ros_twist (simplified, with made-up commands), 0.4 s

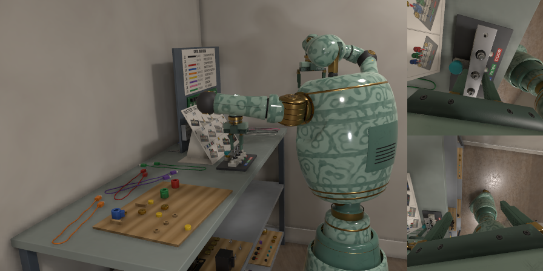R 408 -236 332, 0 0 -100, -57 -82 0, 110. L 460 212 80, 1 -1 -100, -80 -61 0, 33. Base. Camera -852 1180 537, 83 -50 -23, -53 -85 -6

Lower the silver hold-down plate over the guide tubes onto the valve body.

right_twist: {linear: {x: 0.000, y: 0.000, z: 0.000}, angular: {x: 0.00, y: 0.00, z: 0.00}}
right_gripper: {position: 0.110}
left_twist: {linear: {x: 0.001, y: -0.001, z: -0.025}, angular: {x: 0.00, y: 0.00, z: 0.00}}
left_gripper: {position: 0.000}
cmd_vel: {linear: {x: 0.000, y: 0.000}, angular: {z: 0.000}}
